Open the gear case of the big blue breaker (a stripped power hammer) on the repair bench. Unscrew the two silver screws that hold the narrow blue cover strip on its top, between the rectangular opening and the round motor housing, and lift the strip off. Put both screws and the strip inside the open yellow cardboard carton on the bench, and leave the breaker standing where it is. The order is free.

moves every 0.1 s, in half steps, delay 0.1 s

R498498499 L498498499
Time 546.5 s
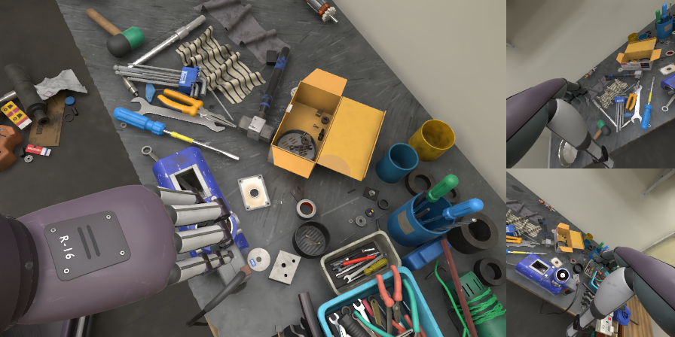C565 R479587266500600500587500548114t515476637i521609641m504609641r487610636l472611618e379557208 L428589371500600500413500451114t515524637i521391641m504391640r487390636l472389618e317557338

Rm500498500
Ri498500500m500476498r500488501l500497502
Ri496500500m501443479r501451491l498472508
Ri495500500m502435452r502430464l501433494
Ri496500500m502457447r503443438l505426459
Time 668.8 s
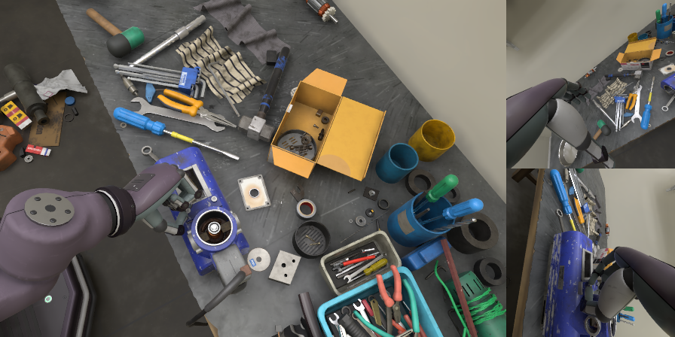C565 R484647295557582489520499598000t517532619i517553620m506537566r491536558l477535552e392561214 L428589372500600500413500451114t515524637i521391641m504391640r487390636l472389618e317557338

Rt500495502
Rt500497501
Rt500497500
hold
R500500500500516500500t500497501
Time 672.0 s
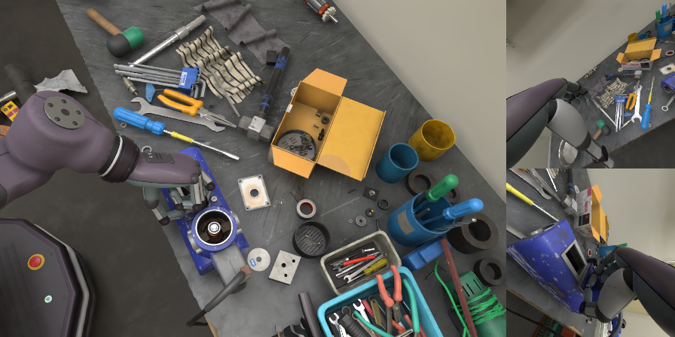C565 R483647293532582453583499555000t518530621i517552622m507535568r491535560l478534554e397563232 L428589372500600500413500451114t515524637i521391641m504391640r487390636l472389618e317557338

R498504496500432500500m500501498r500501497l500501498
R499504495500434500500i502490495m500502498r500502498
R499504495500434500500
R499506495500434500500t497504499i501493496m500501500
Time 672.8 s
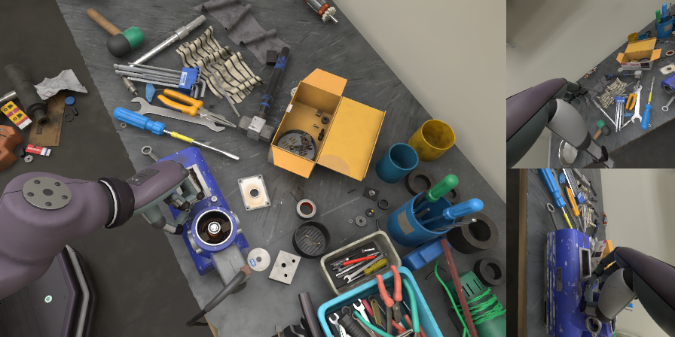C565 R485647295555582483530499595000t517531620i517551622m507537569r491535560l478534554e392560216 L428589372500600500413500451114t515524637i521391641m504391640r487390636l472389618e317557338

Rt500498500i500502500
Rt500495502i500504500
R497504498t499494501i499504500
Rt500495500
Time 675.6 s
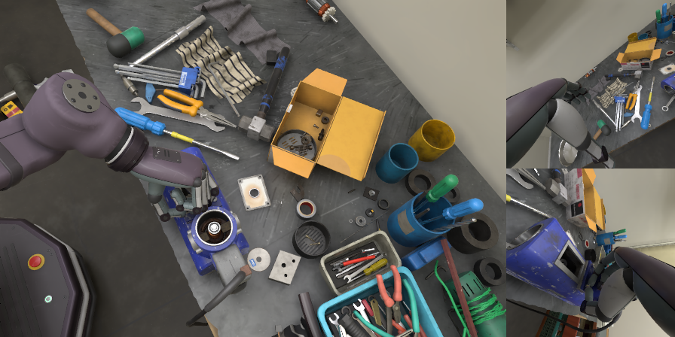C565 R483647293517582446596499529000t516532620i517551622m507535573r491533564l478533557e399566241 L428589372500600500413500451114t515524637i521391641m504391640r487390636l472389618e317557338

R495504497500450500500t501505498m500500496r500501497l500501497
R495504497500440500500m500500496r500501497l500501497
R495504497500434500500m500501497r500501497l500501497
R495504497500434500500
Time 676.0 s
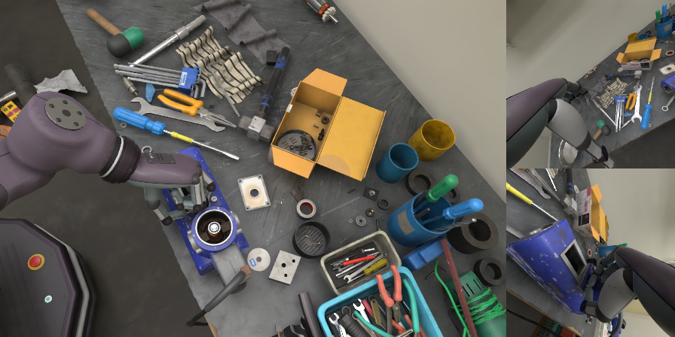C565 R484647293530582451586499552000t517532620i517551622m507535568r491535561l477535554e397564235 L428589372500600500413500451114t515524637i521391641m504391640r487390636l472389618e317557338

R493504496500432500500m500502499r500501497
R493504496500432500500
R493504496500432500500
R493504496500432500500
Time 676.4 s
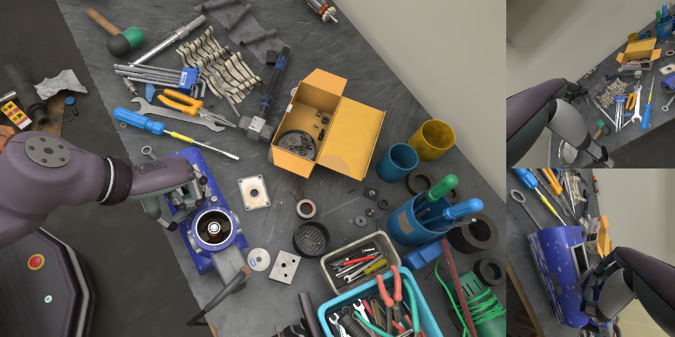C565 R485647294547582467558499581000t517532620i517551622m507537566r491536557l477535552e393561222 L428589372500600500413500451114t515524637i521391641m504391640r487390636l472389618e317557338

R493504496500432500500
R494504494500434500500
R494504494499444502500t500503499i501495498
R494504494499462502500t500500499i500499500
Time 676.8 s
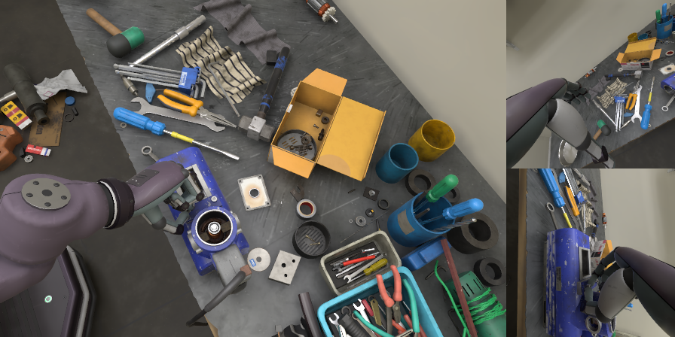C565 R485647295556581483531499595000t517532620i517551622m507537566r491536557l477535552e392561216 L428589372500600500413500451114t515524637i521391641m504391640r487390636l472389618e317557338

Rt500498500i500502500
Rt500495500i500504500
Rt499493501i499506500m500499503r500499503l500499502
R496504500t499495502i499507501m500499507r500498506l500498505
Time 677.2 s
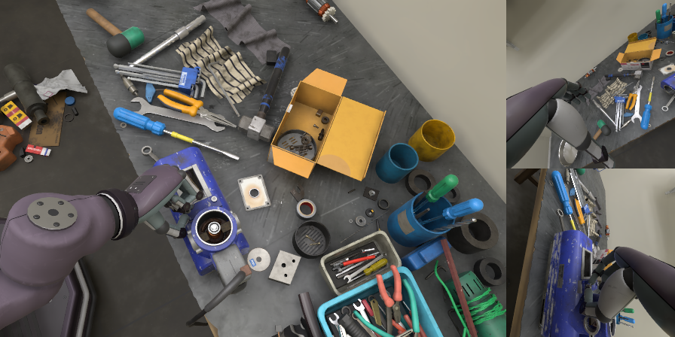C565 R485647294557582490519499598002t517529619i517554621m507537566r491536557l477535552e391561214 L428589371500600500413500451114t515524637i521391641m504391640r487390636l472389618e317557338

Rt499496502m500498509r500498506l501497507
Rt500497502i499506502m500500508r500499507l500498507
R499502502500516500500t501496503i499505503m500500506r500499506l500499505
R501502503500544500500i499503502m500500504r500499506
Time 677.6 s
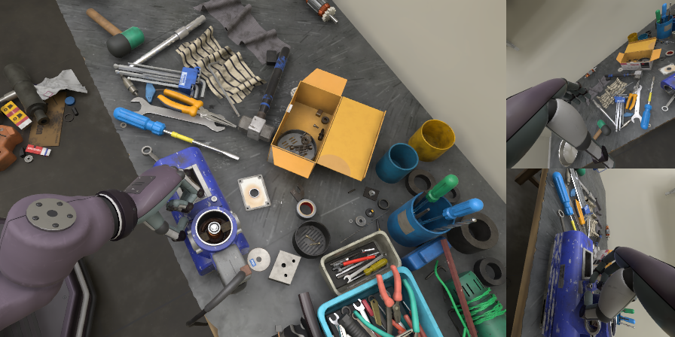C565 R484647294557582489520499598007t516525621i516559621m507535578r491533567l478532561e391561214 L428589371500600500413500451114t515524637i521391641m504391640r487390636l472389618e317557338

R502502504500572500500t501502500i500498500m500500501r500499502
R501502503500590500500t501507498i501494498m500500496r500500497l500501497
R501502503500596500500t501510497i501491497
R499502502500598500500t501506499i500496499m500500496r500500496l500500497
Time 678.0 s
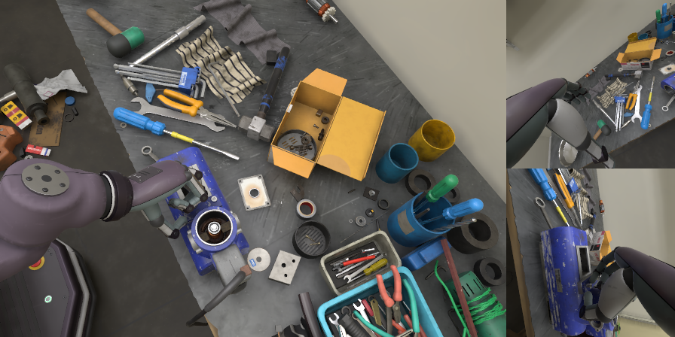C565 R485647294549582471553499585005t515526621i517556620m507535576r491533567l478532560e392561219 L428589372500600500413500451114t515524637i521391641m504391640r487390636l472389618e317557338

R499500502500598500500t501501500i499502501m500500496r500501497l500501497
R499500502498600499500t502501500m500500496r500501497
R498500503497582501500t502503500i500500502m500501497l500501498
R496500502497554501500i500499501m500501500
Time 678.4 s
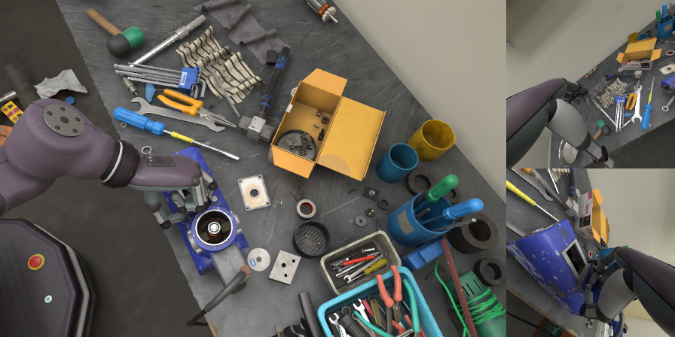C565 R484647293526583450589499545002t516528621i517555620m507535571r491534563l478534557e397563233 L428589372500600500413500451114t515524637i521391641m504391640r487390636l472389618e317557338

Rt500504499i500497500
Rt501505498i501496499m499500500r500501499
Rt501505498i501496499m500500499l500500499
R499502497t501506498i501496499m500500498r500501498
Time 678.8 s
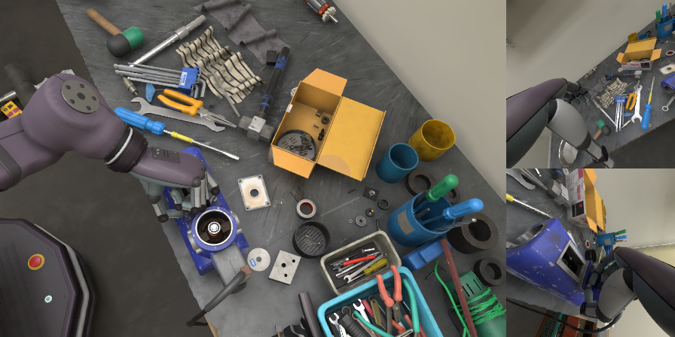C565 R483647293517582446595499530000t516530621i517554621m507536571r491534562l478534556e399566241 L428589372500600500413500451114t515524637i521391641m504391640r487390636l472389618e317557338

Ri501495499l500501499
Rt501507498i501494499m500501498r500500498l499501499
R499502497500498500500t501508497i501493498m500501498r500501498l499501498
R499504497500480500500t501509497m500501498
R499504497500460500500i501492497m500500498r500501499l500501498
R498504496500444500500
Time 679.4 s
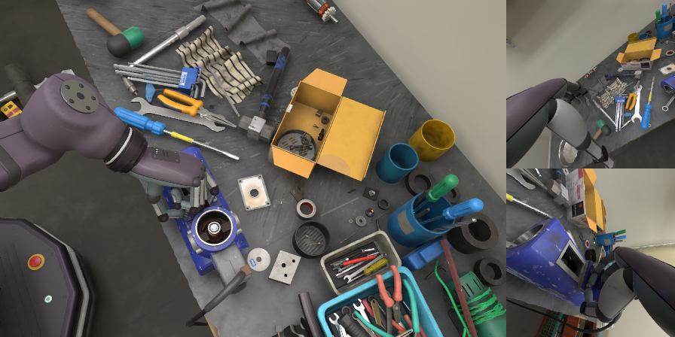C565 R483647293520582446594499534000t517530621i517553621m507537567r491536559l477535553e398565239 L428589372500600500413500451114t515524637i521391641m504391640r487390636l472389618e317557338

R498504496500436500500
R498504496500434500500
R499504495500434500500
R499504495500434500500
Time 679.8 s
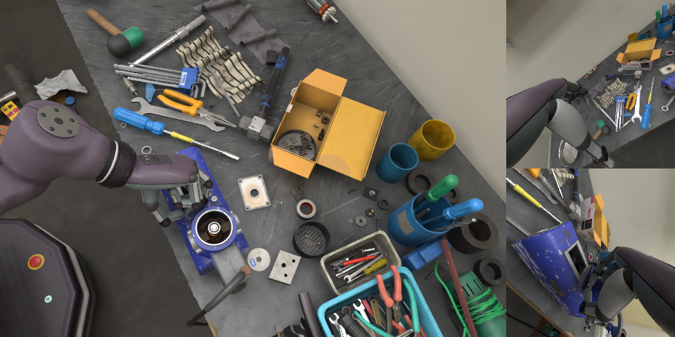C565 R483647293534582454581499559000t518530621i517553622m507537566r491536559l477536552e396563231 L428589372500600500413500451114t515524637i521391641m504391640r487390636l472389618e317557338

R499504495500434500500
R500504493500434500500
R500506493500434500500t498507499i501493496m500501499r500500499
R500504493500432500500t499503500i501495497m500500501
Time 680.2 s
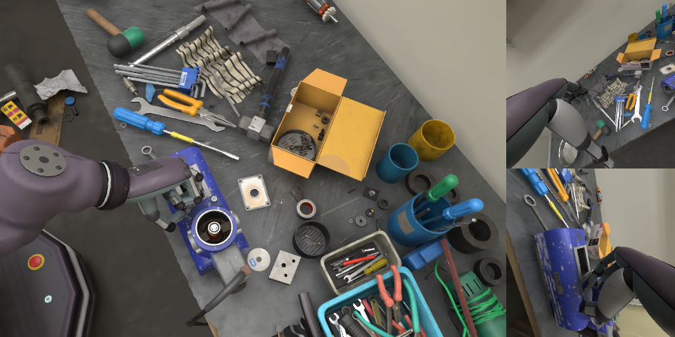C565 R484647294550582471551499586000t518532620i517552622m507537566r491536559l477536552e392560219 L428589372500600500413500451114t515524637i521391641m504391640r487390636l472389618e318557338

R500504493500436500500t499502500i501496498m500500501r500500501l500499501
R499504495500452500500t500501500i500499500r500500501l500500501
R499504495t501499500i500501500m500500499l500501500
Rt500496501i499503500l500501499
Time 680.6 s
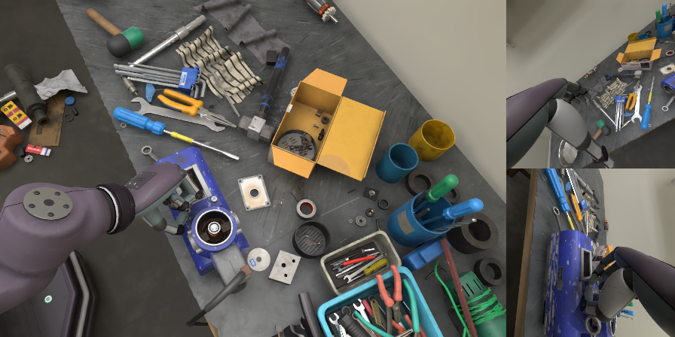C565 R484647295557582488522499598000t517533620i517553622m507537567r491536559l477535553e391561214 L428589372500600500413500451114t515524637i521391641m504391640r487390636l472389618e317557338

Rt500495500i500504500
Rt500495501
hold
R498502499t500497502i499503502
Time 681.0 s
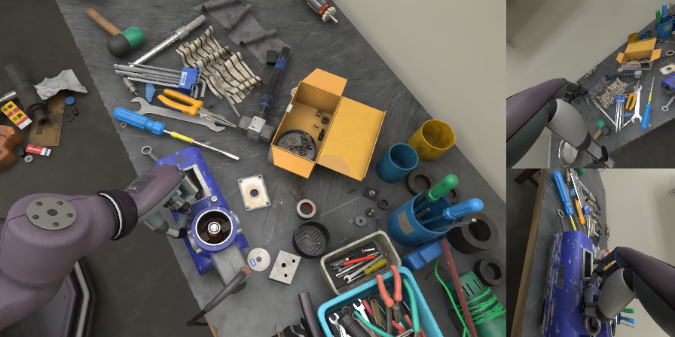C565 R484647294557582490519499598002t517529619i517555620m507537566r491536559l477536552e392561214 L428589371500600500413500451114t515524637i521391641m504391640r487390636l472389618e317557338

R498502499500504500500i499503502
R500502500500530500500
R502502501500558500500t501497501i499504502e502496543
R502502504500582500500t501496502
R502502501500594500500i500503502
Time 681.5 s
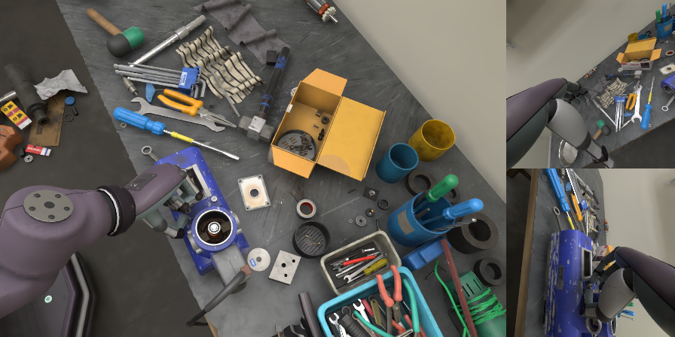C565 R485647294554582480536499593004t516528620i517557621m507537566r491536559l477536552e392560218 L428589372500600500413500451114t515524637i521391641m504391640r487390636l472389618e317557338

R500502500500598500500t502498501i500502502
R498502499499600502500
R498504499497600501500t501501500i499501502
R499504497497594501500t499504501i499498502m500498514r500496511l501496511
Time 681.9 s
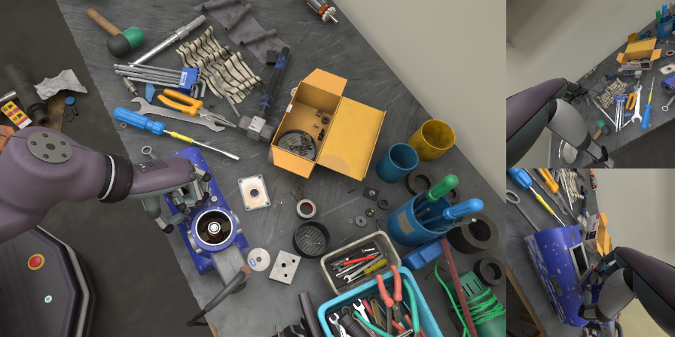C565 R484647293536583457578498562007t518525621i517558621m507537566r491536559l477536552e395562232 L428589372500600500413500451114t515524637i521391641m504391640r487390636l472389618e317557338

R497504498497568501500t499504501i500497502
R498504496497540501500t499504500i500497501l500497508
R496504495t500499500i500501501
Rt500502499i500497499m500500499l500500499
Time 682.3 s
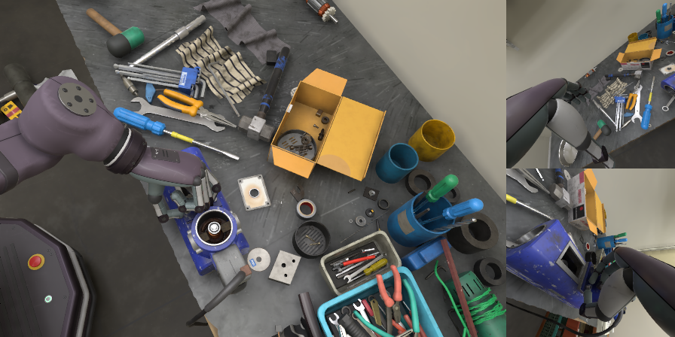C565 R483647293519583447595499532003t516528622i516557622m507535579r491532569l478532562e398565241 L428589372500600500413500451114t515524637i521391641m504391640r487390636l472389618e317557338

Rt500505498i501493498m500500496r500500496l500500497
R499504495500500500500t501508497i502491496
Rm500500496l500501497
R500504496500496500500t501508497i501493497m500500496r500501496l500501497
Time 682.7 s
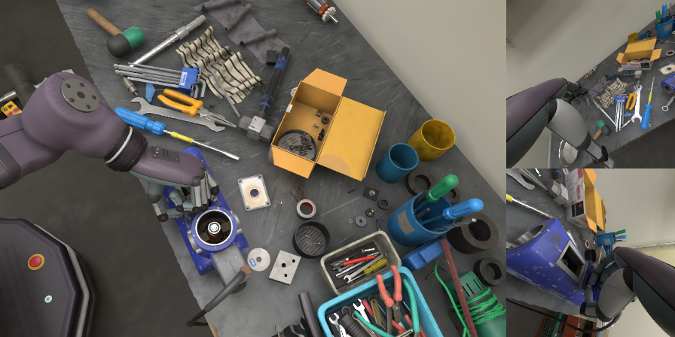C565 R483647293518582446596499530000t516530621i517553621m507535576r491532566l478532560e398566242 L428589372500600500413500451114t515524637i521391641m504391640r487390636l472389618e317557338

R499504497500480500500m500500496l500501497
R500502496500462500500m500500496r500501497l500501497
R500502496500446500500m500500496r500501497l500501497
R499504495500438500500
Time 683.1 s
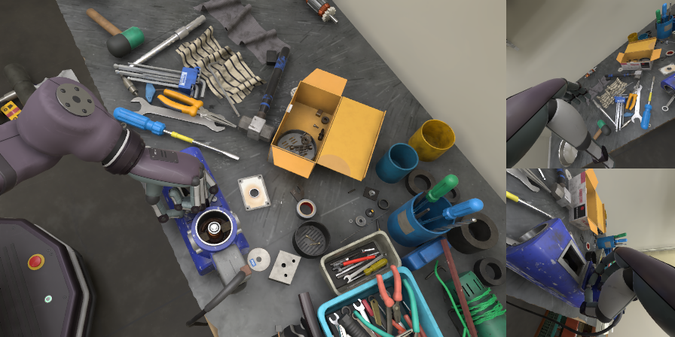C565 R483647293522582447593499537000t517530621i517553621m507535571r491533563l478533556e397565239 L428589372500600500413500451114t515524637i521391641m504391640r487390636l472389618e317557338

R499504495500434500500m500501497r500501497l500501497
R499504495500434500500
R499504495500432500500m500502498r500501498l499501498
R499504495500434500500
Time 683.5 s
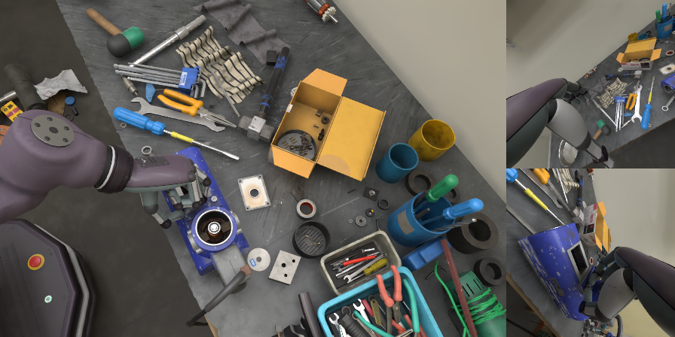C565 R484647294539582457575499566000t518530620i517553622m507536567r491535559l478534553e394561229 L428589372500600500413500451114t515524637i521391641m504391640r487390636l472389618e317557338

R501504494500434500500r500502499l500501500
R501504494500434500500t498506499i501494497
R501504494500432500500t497502501i500497498m500500501r500500501l500500501
R501504494500436500500t498500501i500499499m500500502l500499501
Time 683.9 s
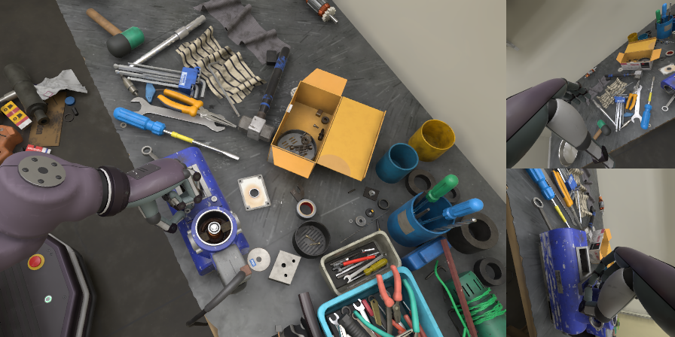C565 R484647294551582474547499588000t519531619i517553622m507537566r491537558l477535552e392560220 L428589372500600500413500451114t515524637i521391641m504391640r487390636l472389618e318557338

R498504492500452500500t501499500i500500501m500500501
Rt502498500i500502501m500500499r500500499l500500499
Rt501496501i499504501
Rt501495502
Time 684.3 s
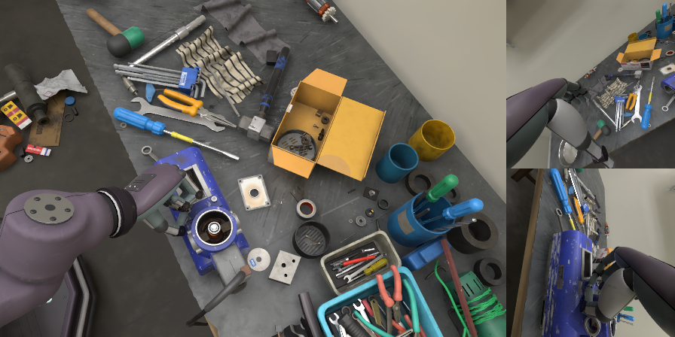C565 R485647295557581489520499598000t517531619i517553621m507537567r491536559l477535553e392561214 L428589372500600500413500451114t515524637i521391641m504391640r487390636l472389618e317557338

R498502499t501496501
R498502499500504500500t501496501i500503501
R500502500500530500500t501496501
R501502503500558500500t501496501
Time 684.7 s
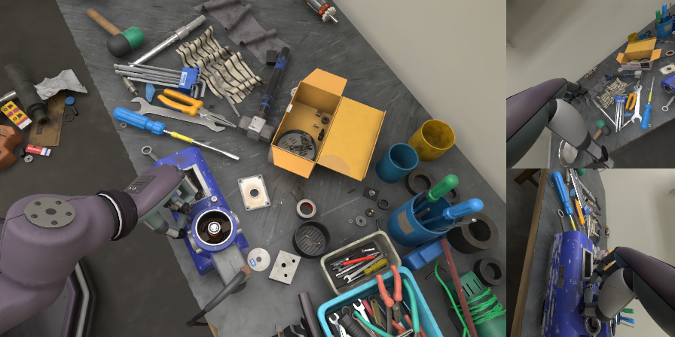C565 R484647294557582489520499598003t518528619i517556620m507537566r491536558l477535552e392561214 L428589371500600500413500451114t515524637i521391641m504391640r487390636l472389618e317557338

R501502503500582500500i499503502
R501502503499594502500
R500502500499598502500
R500502500499600502500t500501500i499503503
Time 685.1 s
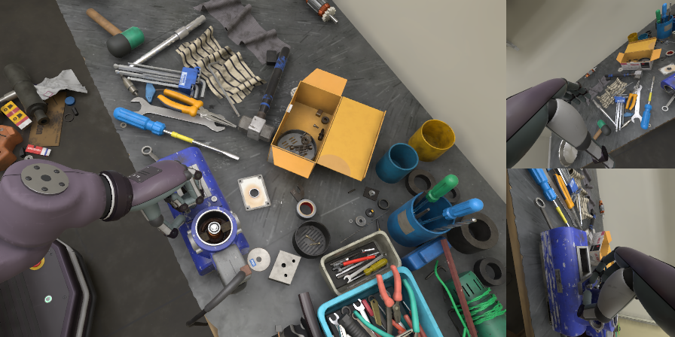C565 R485647294547582468559498581007t518525620i517556620m507537566r491536558l477535552e393561224 L428589372500600500413500451114t515524637i521391641m504391640r487390636l472389618e317557338

R499502497498600499500t500502500
R499502497498594499500t498503502i499499504m499498514r501496512l501497511
R497502498497568501500t498503502i500498503
R497504498497540501500t499503502i500497502
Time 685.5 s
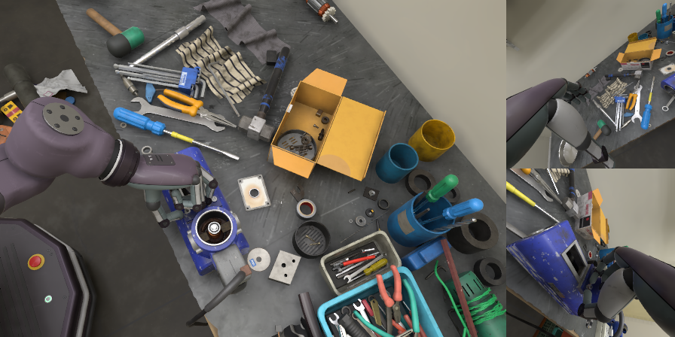C565 R484647293524583449591498540003t517527621i517556622m507535574r491533565l478532558e398565239 L428589372500600500413500451114t515524637i521391641m504391640r487390636l472389618e317557338

Rt499499500i500496501
hold
R499506495i501495501
Rt500499500
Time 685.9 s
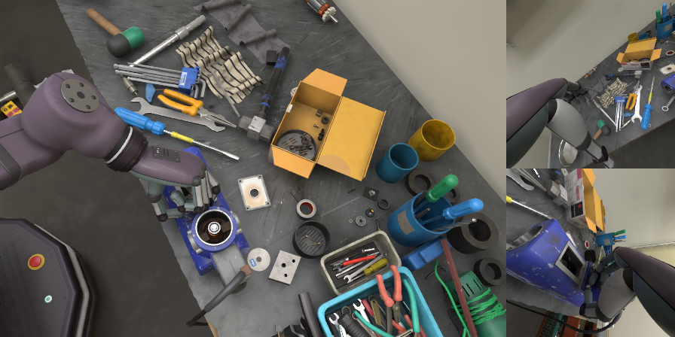C565 R483647293518582446596499529002t516527622i517555623m506534579r492532570l478532563e398566242 L428589372500600500413500451114t515524637i521391641m504391640r487390636l472389618e317557338

Ri500495500
Ri500495500
Ri500495500
hold
Ri500499500
Rt501504499i501496498m500500499r500500499l500500499
Rt501507498i501493496m500500496r500500497l500500497
Rt501509497i502490495r500500496
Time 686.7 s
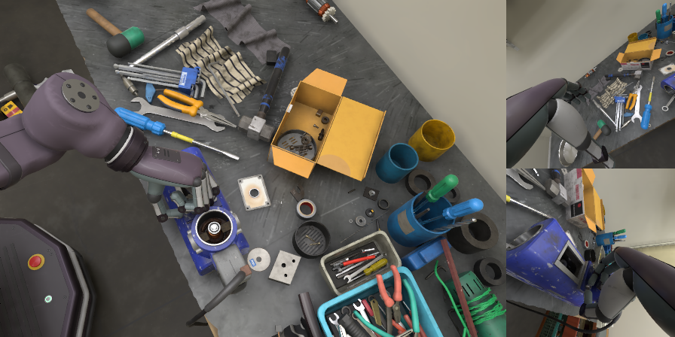C565 R483647293518582446596499529000t516528621i517552622m506535578r492532569l478532561e398566242 L428589372500600500413500451114t515524637i521391641m504391640r487390636l472389618e317557338

Ri502492496m500500496r500500496l500500497
R498504496500496500500t501508497i502491496m500500496r500500496l500501497
R498504496500480500500m500500496r500501496l500501497
R497506498500460500500m500500496r500501497l500501497
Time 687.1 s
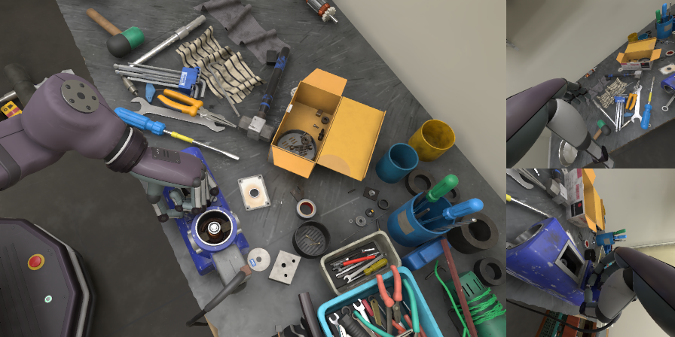C565 R483647293518582446595499530000t517529621i518552622m506535573r492532564l478533558e398566242 L428589372500600500413500451114t515524637i521391641m504391640r487390636l472389618e317557338

R497506498500444500500m500500496r500501497l500501497
R497506498500436500500m500501496r499501497
R498506496500434500500l499501497
R498506496500434500500m500502498r500502498
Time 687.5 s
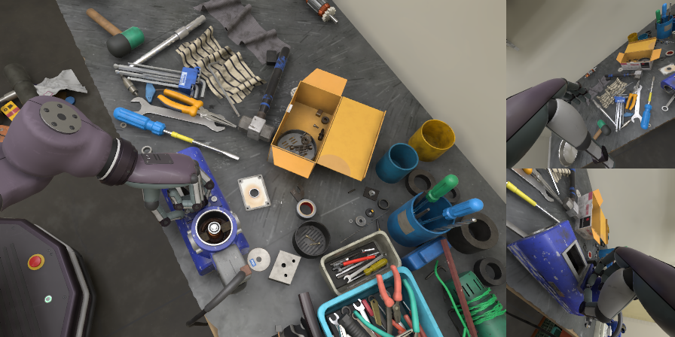C565 R484647293533582453583499555000t518530621i518552622m507535568r491534560l478534554e396563234 L428589372500600500413500451114t515524637i521391641m504391640r487390636l472389618e317557338

R499506495500434500500
R499506495500432500500t499507498m500502499r500502499l500501499
R500506493500432500500
R500506493500432500500
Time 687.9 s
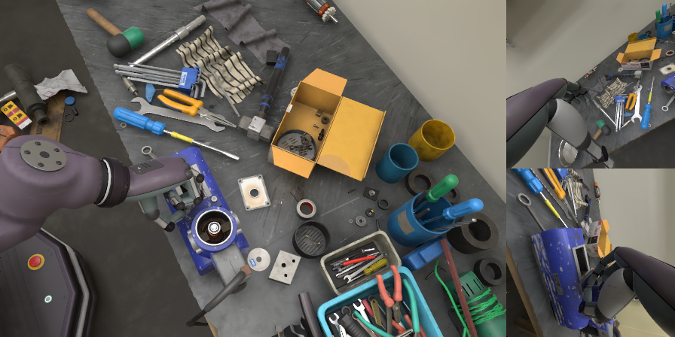C565 R484646294549582470554499584000t519530620i518551622m506538566r491536558l477535552e392560222 L428589372500600500413500451114t515524637i521391641m504391640r487390636l472389618e317557338

R500506493500434500500
R501506491498438499500t498504499
R498506492498454499500t499504499
Rt499505499
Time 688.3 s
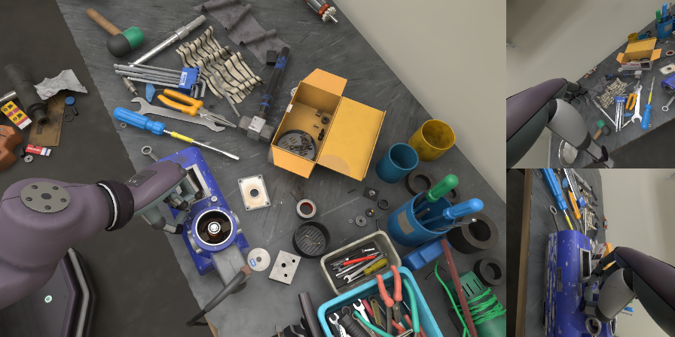C565 R484647295556581486527499596000t518532620i518550621m506538566r491536558l477535552e391560216 L428589372500600500413500451114t515524637i521391641m504391640r487390636l472389618e317557338

R500506493499488502500
hold
L498498499
hold
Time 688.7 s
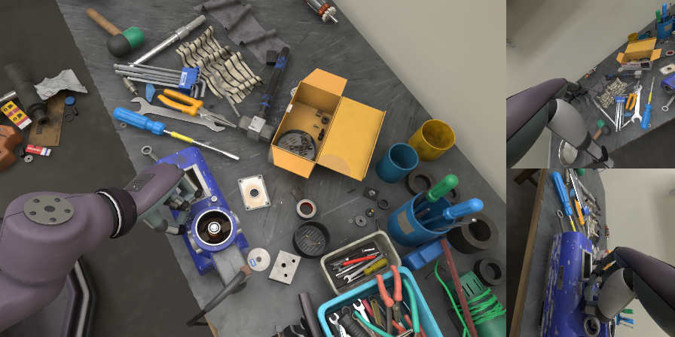C565 R484647295557581490519499598000t517532620i518551622m506538566r491536558l477535552e392561214 L428589372500600500413500451114t515524637i521391641m504391640r487390636l472389618e317557338

hold
Rt499502500i500496498
Rt500499500i500499500
Rt500498500i500502500
Rt500495500i500504500
